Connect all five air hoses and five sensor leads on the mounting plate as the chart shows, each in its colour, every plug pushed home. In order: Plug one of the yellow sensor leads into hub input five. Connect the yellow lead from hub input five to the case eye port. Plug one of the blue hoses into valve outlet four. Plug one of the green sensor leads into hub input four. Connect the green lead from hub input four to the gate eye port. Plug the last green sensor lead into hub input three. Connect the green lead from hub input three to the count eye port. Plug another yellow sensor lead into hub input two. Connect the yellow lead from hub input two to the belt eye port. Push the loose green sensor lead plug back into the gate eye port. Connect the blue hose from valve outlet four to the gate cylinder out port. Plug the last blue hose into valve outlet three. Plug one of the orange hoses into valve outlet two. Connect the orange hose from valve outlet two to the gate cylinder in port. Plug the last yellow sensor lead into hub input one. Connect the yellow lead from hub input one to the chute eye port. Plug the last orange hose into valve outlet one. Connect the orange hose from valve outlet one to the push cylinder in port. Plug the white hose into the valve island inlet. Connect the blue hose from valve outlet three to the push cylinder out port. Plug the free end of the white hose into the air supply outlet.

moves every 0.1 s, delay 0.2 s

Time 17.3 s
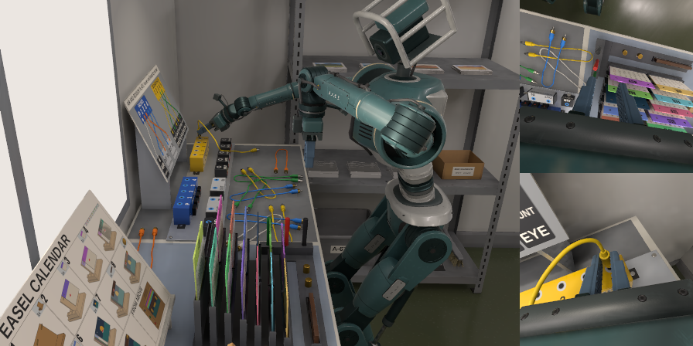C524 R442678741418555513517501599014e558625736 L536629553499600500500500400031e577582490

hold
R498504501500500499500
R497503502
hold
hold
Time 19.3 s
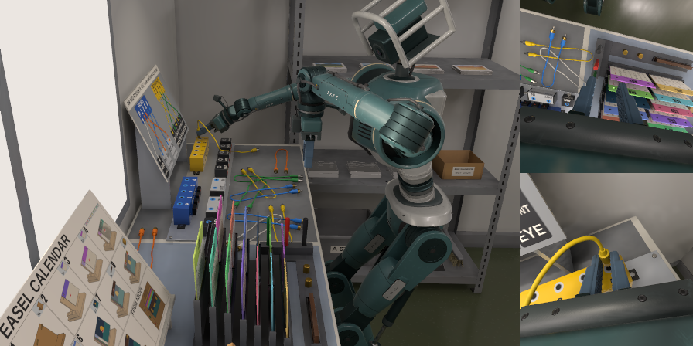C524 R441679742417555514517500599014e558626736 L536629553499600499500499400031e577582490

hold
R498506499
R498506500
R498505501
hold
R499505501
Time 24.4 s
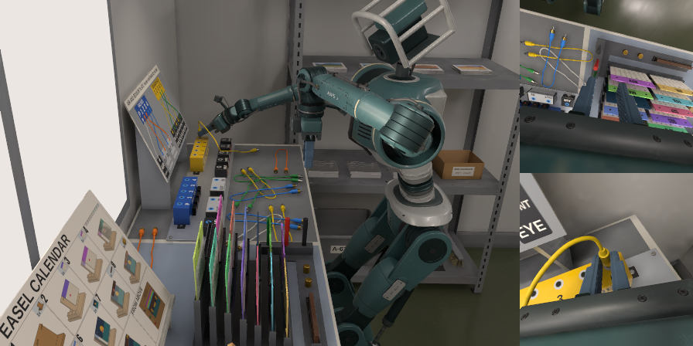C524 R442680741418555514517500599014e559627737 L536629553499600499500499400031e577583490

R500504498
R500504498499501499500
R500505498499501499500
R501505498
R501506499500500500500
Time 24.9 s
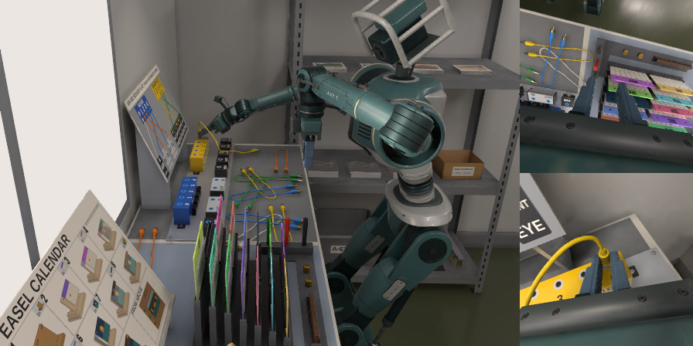C524 R442680741418555515518500598014e559627737 L536629553499600499500499400031e577583490

R501507499
R500507499
R500508499
R501510499500500499500
R501511500
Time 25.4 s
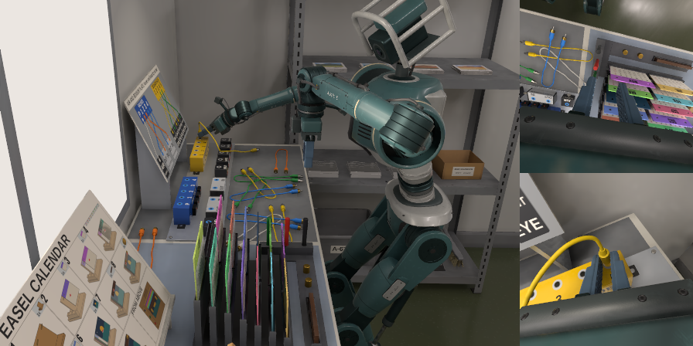C524 R443681741418554516519500598014e559628737 L536629553499600499500499400031e577583490

R500512500
R500513500500500499500
R501514500
R501511500
R501513500500500499500
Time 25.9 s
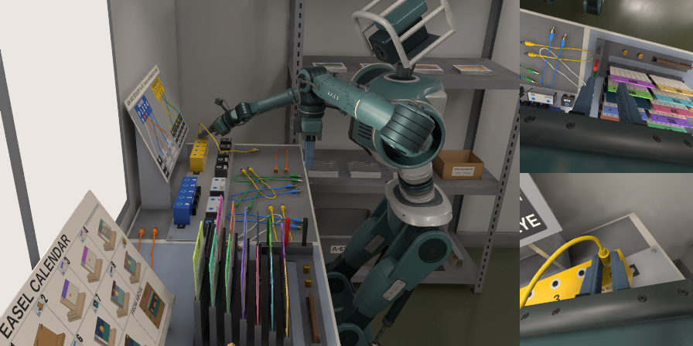C524 R442682741417553516519500598014e559629736 L536629553499600499500499400031e577583490

R501514500
hold
R501515500500501498500
R501516500
R499502501500500499500
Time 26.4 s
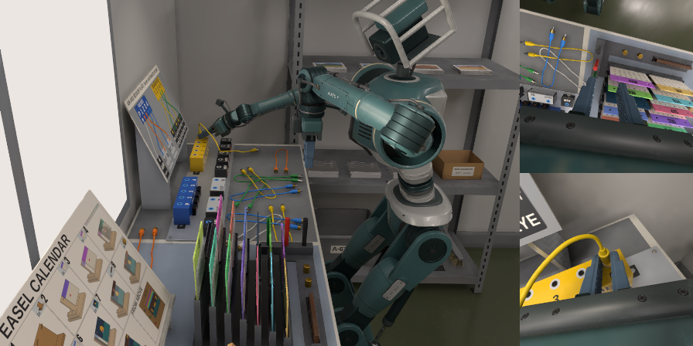C524 R443682741416551516519501598014e559630736 L536629553499600499500499400031e577583490

hold
hold
hold
R499502501500500500500
R500501500
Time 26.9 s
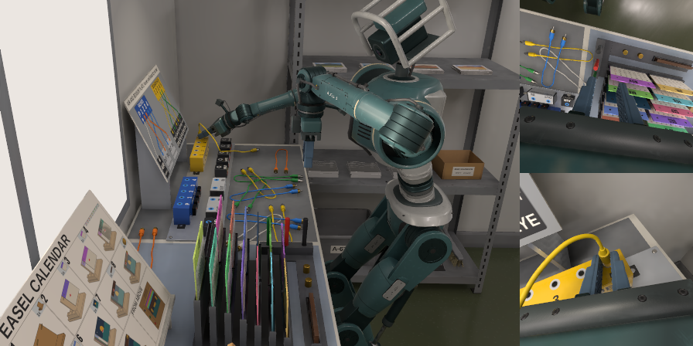C524 R442682741416551517520501598014e560631736 L536629553499600499500499400031e577583490

hold
hold
hold
R500500500
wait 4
R500501500500500500513
R499501501
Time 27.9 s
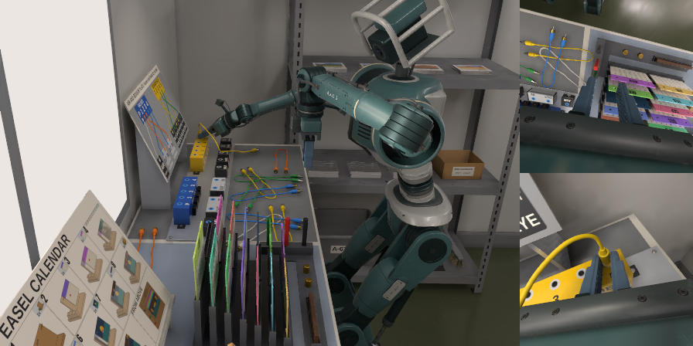C524 R442682741416551517520501598014e560631736 L536629553499600499500499400031e577583490

R499501501
hold
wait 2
R503497499
R508491498
R515484498502499497500
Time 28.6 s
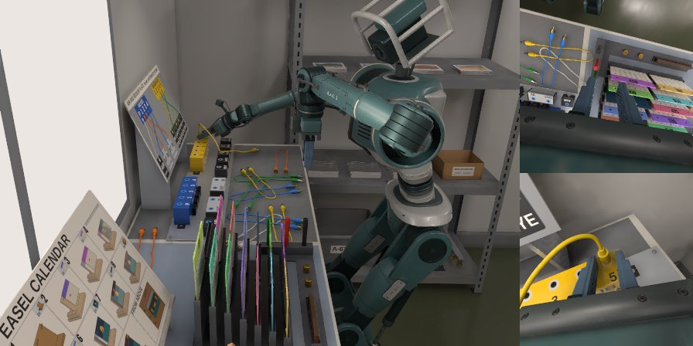C524 R442683741416551517520501598027e560631736 L535629553499600499500499400031e577583490

R522479497506498492500
R527480499511497486500
R532487502515495478500
R536494504517493473505
R539497506516491472500
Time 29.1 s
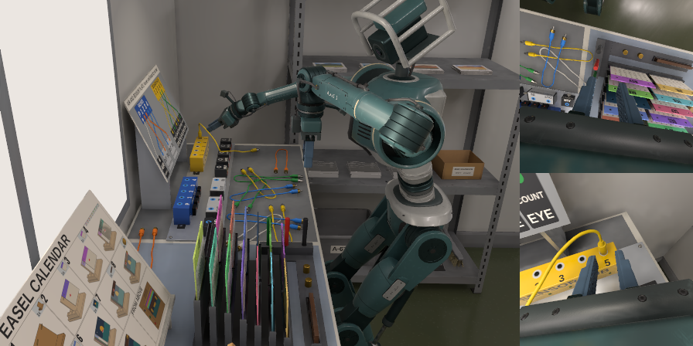C524 R453674741424561521515486598027e567624742 L536629553499600499500499400031e577583490

R540500508514490472500
R541503509513489471500
R541507508511488470500
R541509507509488470500
R540512507507487470500
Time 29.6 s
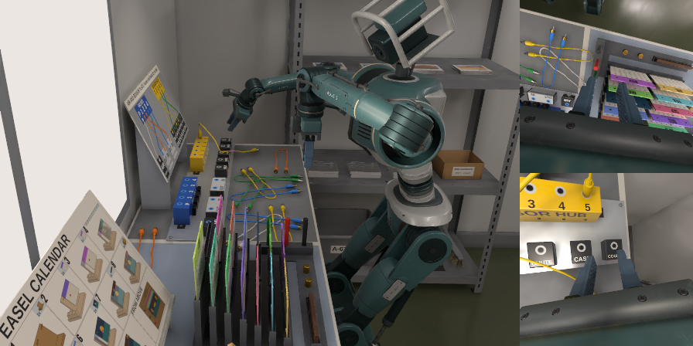C524 R475673745457585532483458589032e571617744 L536629553499600499500499400031e577583490

R537513507506487469500
R532514506504486469500e485498494
R526514503501486469500
R519513502499487470500
R511514500497488471500
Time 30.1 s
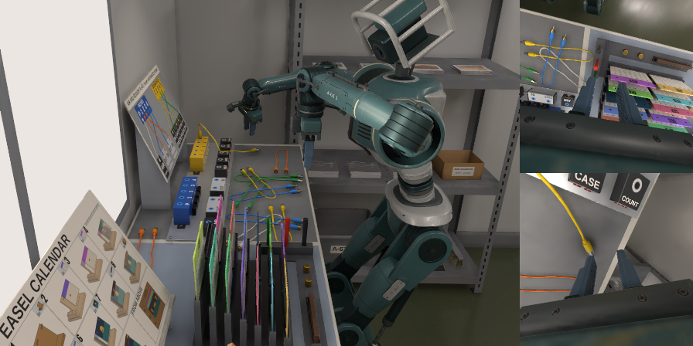C524 R494680749499593537440470574032e568616744 L535629553499600499500499400031e577582490

R505514499497490478500
R503515499498494487500
R502512500500498494500
hold
hold
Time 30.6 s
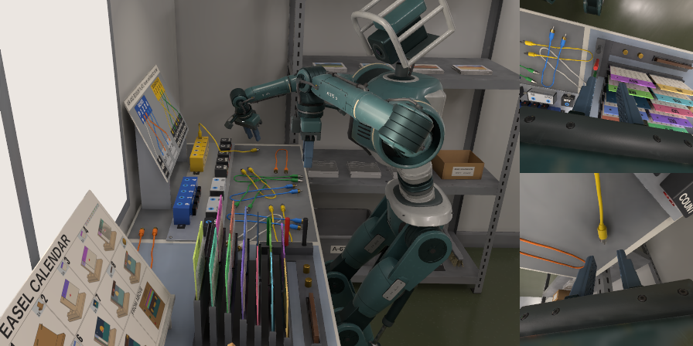C524 R499687749529589536422500563032e556619736 L535629553499600499500499400031e577583490

hold
hold
hold
R499500500
hold
R499500500
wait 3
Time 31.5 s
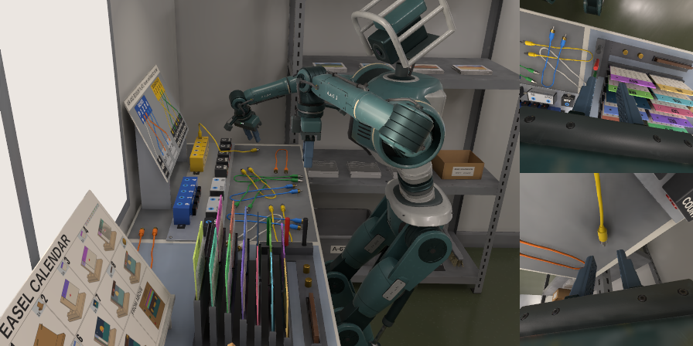C524 R498688749529588537422500563032e554619735 L535629553499600499500499400031e577583490

R500503500499502500500
R500507500499505500500
R500513499500507500500
R500518499500507500500
R501520499500506500500
R500520500
R500516500
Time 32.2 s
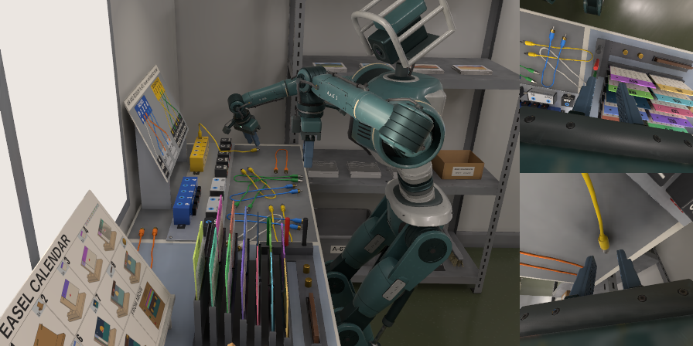C524 R498693749533588533428500569032e552622733 L535629553499600499500499400031e577583490

R500510500
R500505500
hold
R500500500
R500500500500501500475
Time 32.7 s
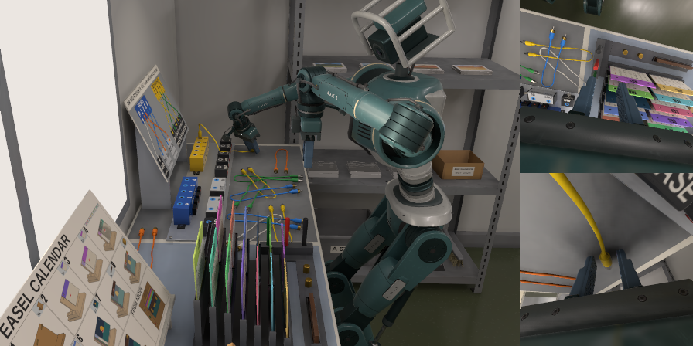C524 R498701749533588533430500571032e550625731 L535629553499600499500499400031e577583490

hold
hold
hold
hold
hold
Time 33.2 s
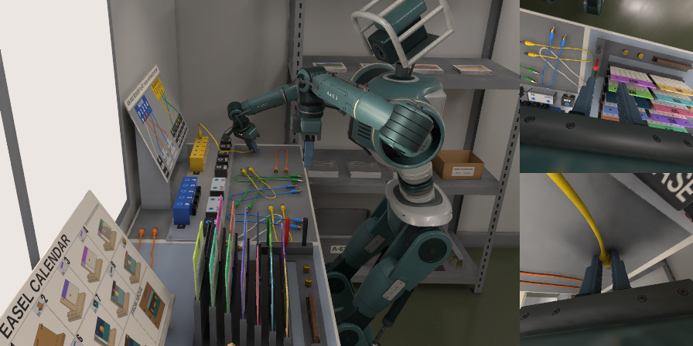C524 R498701749534588532430500572014e550626731 L535629553499600499500499400031e577583490

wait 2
R500491500
R500481500500500501500
R497474500497501509500
R494471499494503517500
R489472498491505524500
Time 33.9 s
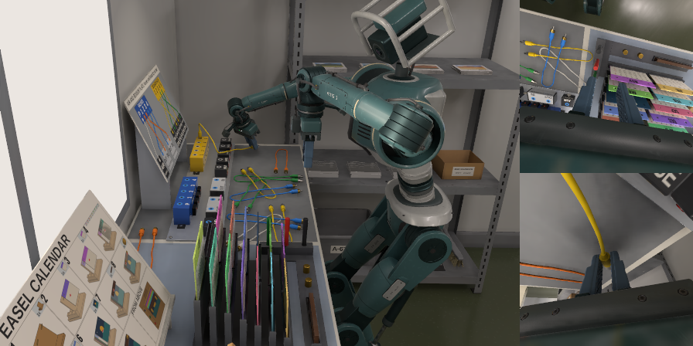C524 R498695749532589532430499572014e551624732 L535629553499600499500499400031e577583490

R483473496489505529500
R479473496487506531500
R478473495485506531500
R477477495484506530500
R477480495482505530500
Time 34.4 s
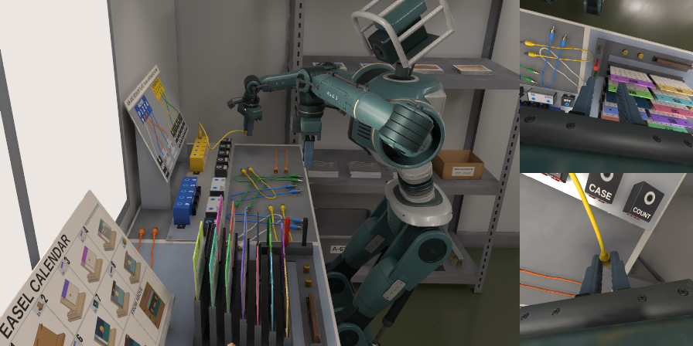C524 R490680747486598512443483580014e570617744 L536629553499600499500499400031e577583490

R478484494481504529500
R478487494480504528500
R481493494480503526500
R485499495482502523500
R489504497485502519500
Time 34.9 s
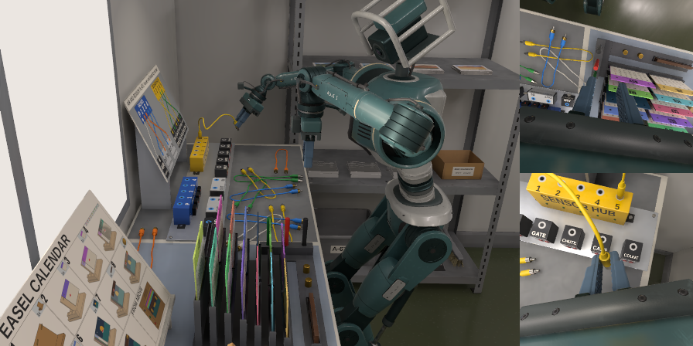C524 R478670743438576483460487591014e586615749 L536629553499600499500499400031e577583490

R493508499488501514500
R494511498491500511500
R492512497492500509500
R486514495495501506500
R481514492e480512495
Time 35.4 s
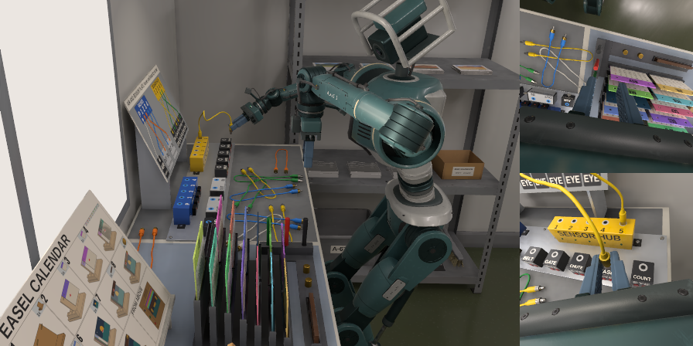C524 R474674742419550470464499593014e588618749 L536629553499600499500499400031e577583490

R482509492
R486503495
R494501497
R498500499
hold
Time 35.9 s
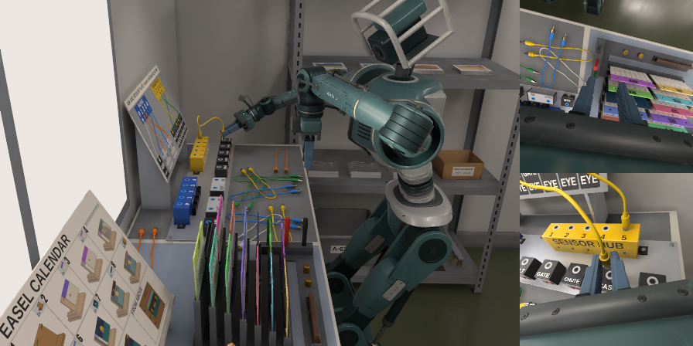C524 R465679739417546469465500594014e580624747 L535629553499600499500499400031e577583490

hold
hold
hold
R500501499
R501503499501500498500
R501505499501500497500
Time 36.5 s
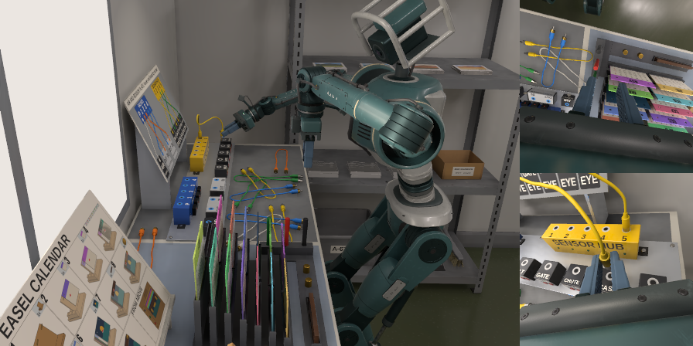C524 R465679739417546469465500594014e579624747 L535629553499600499500499400031e577583490

R501504500501500497500
R501505499501500497500
R501505499501500497500
R501505499501500498500
R501504500501500498500
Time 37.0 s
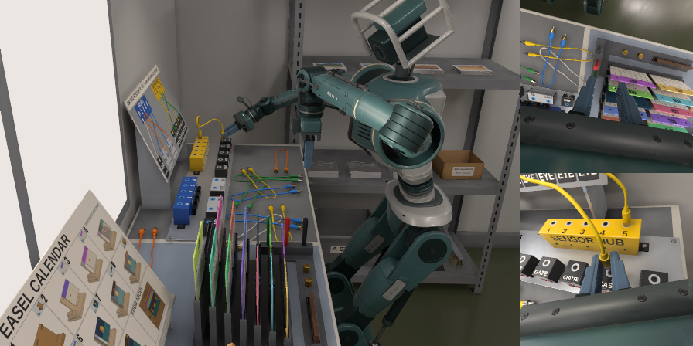C524 R466681738419550470465500594014e579623747 L535629553499600499500499400031e577583490

R501505499
R500505500
R500505500
R500505500
R500505500
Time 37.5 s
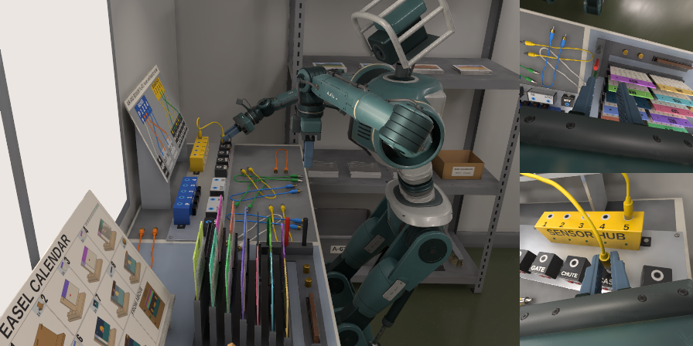C524 R466684738421553470465500594014e578623746 L535629553499600499500499400031e577583490

R500505500
R501507499
R501507499
R501509499
R502509499
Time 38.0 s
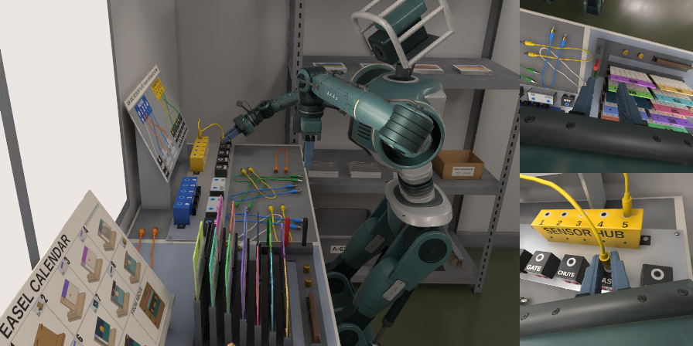C524 R466685738420553471465500594014e577625746 L536629553499600499500499400031e577583490

R502510500
R502512500
R502514500
R502515500
R503514500
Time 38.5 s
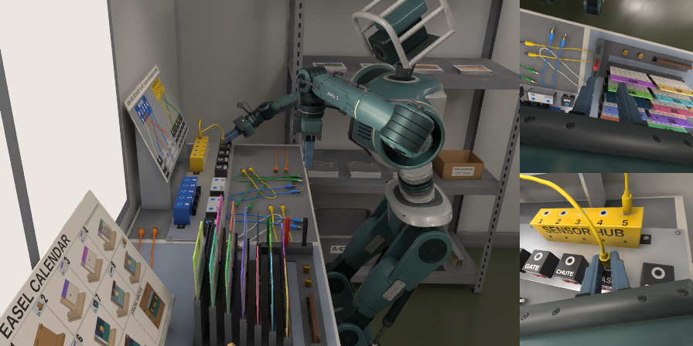C524 R466687738420551470465500594014e577626746 L536629553499600499500499400031e577583490

R503516500
R503517500
hold
hold
R502509500 L498500502500505499500
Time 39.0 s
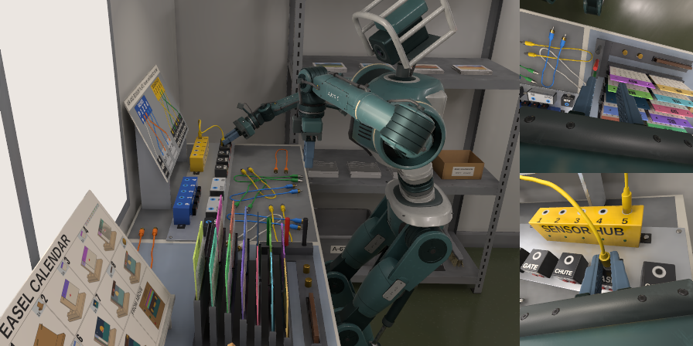C524 R466688738419551470465500594014e577627745 L536629553499600500500500400031e577583490

R501502500 L499501505501512497500
R501500500 L499504513503519496500
R501500500500500499513 L500508523504526495500
R501499500 L499513535504529495500e471486519
L498517546505529495500e463484526
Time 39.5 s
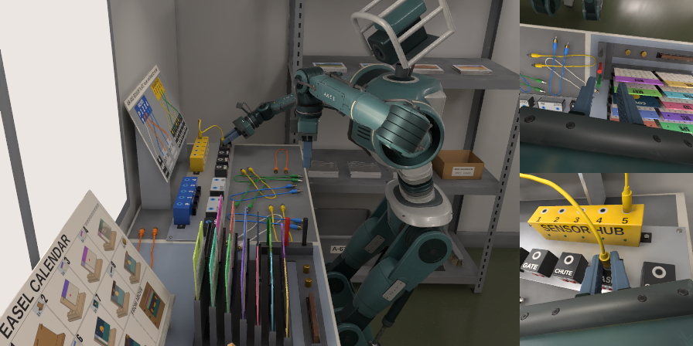C524 R466688738420553470465500594014e577626746 L536630555503600501483502401031e575583491

L498519551506527496500e459488532
R502497500 L498520554506526496500e456494536
R507492502 L497521555507525497500e456500540
R513486505500500499500 L497522555507524497500e459504542
R517482506500500496500 L496523555508524497500e461509544
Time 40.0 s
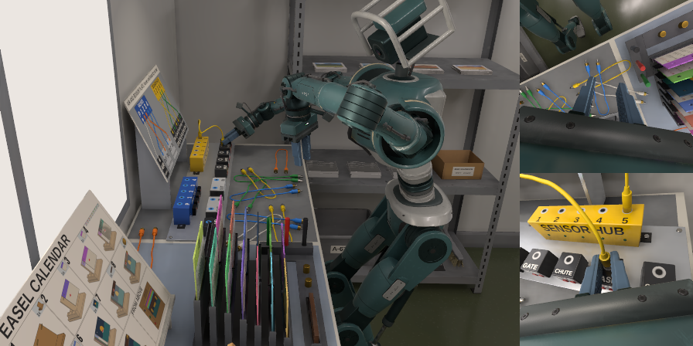C524 R466687738421553470465500594018e577626746 L535639580515599506436514424031e555576506

R521480506499501494500 L496524555508523498500
R526479504498503491500 L496525554509523498500
R532481501498505487505 L497526553509524498500
R540478499498506486500 L496527553510524499500e476526546
R548476498498506486500 L496527553510523499500e481527546
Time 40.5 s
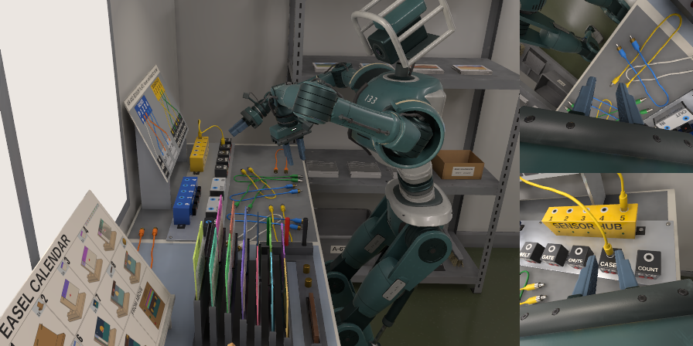C524 R475679740424558471467503594027e587617749 L534650607523597510413526458031e534583530

R553474496499506486500 L497528552510523499500e485532546
R554474494499506486500 L496529551511523499500e489536545
R556475494499507486500 L496529550512524499500e494535543
R557476494499507486500 L497529548513525500500e498537544
R559479493499507486500e541490489 L497528544515527500500e501538539
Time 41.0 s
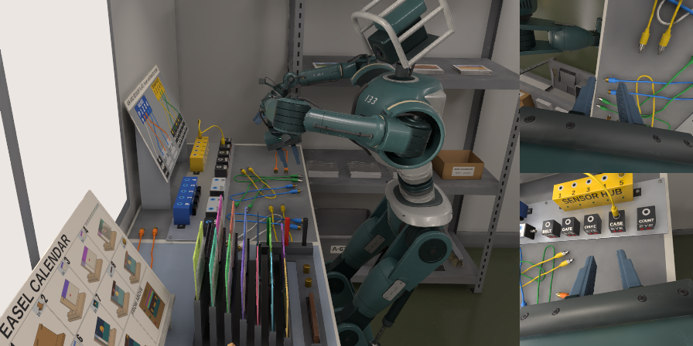C524 R502664739439576478481513597032e610609750 L533666639534593516406533510031e524600556

R559482493499507485500 L497525538517528500500e506536532
R560485493500508485500 L498521528518529501500e506530525
R561486492500508485500 L499517517519529501500
R562488492501509483500 L500514508519527501500
R559489493501511482500 L500512503518524501500
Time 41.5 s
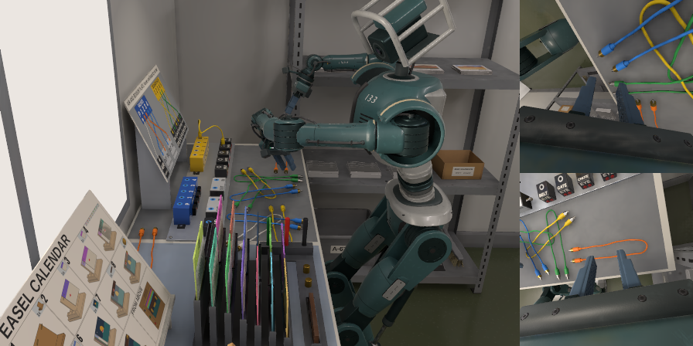C524 R534654736458589485499516599032e632603743 L532680661545586522426523564031e525619576

R548493495503513480500 L500514500512517501500
R534495497504514478500 L500514500506509501500
R518497499504512482500 L500509500
R507499500503508487500 L500503500501501500500
R502500500501504493500
